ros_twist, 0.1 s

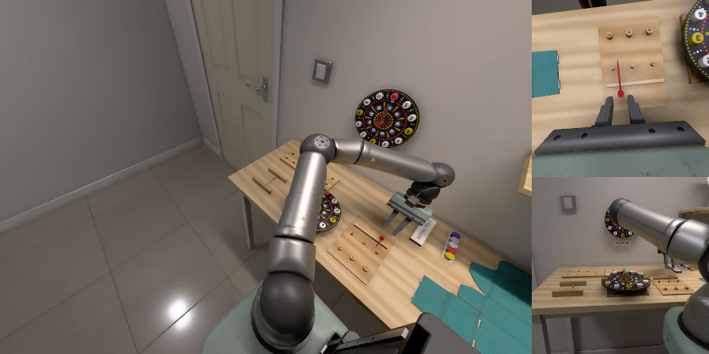R -34 -456 64, 0 41 -91, 100 1 0, 25. Base. Camera -7 97 672, 53 -46 -72, -66 -76 0

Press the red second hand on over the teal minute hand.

twist: {linear: {x: 0.005, y: -0.008, z: -0.020}, angular: {x: 0.00, y: 0.00, z: 0.00}}
gripper: {position: 0.025}
cmd_vel: {linear: {x: 0.000, y: 0.000}, angular: {z: 0.00}}
